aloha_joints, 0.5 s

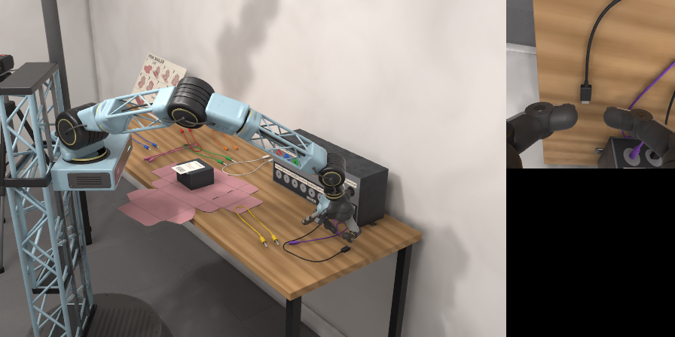R joints 37 66 36 66 -21 50 -141, 914 -209 74, 17 24 -96, -68 73 6, 26, tips 0 -26 158, 30 125 157, 0 24 160, -30 125 157. Torso joints 537. Base. Camera 612 -1929 1112, 1 91 -42, 100 -1 0
[0.642, 1.156, 0.625, 1.153, -0.365, 0.866, -2.463, 0.17, 0.000, -0.026, 0.158, 0.030, 0.125, 0.157, 0.000, 0.024, 0.160, -0.030, 0.125, 0.157, 0.537, 0.000, 0.000, 0.000]

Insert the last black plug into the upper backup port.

[0.657, 1.242, 0.650, 1.146, -0.357, 0.753, -2.496, 0.17, 0.000, -0.026, 0.158, 0.030, 0.125, 0.157, 0.000, 0.024, 0.160, -0.030, 0.125, 0.157, 0.537, 0.000, 0.000, 0.000]
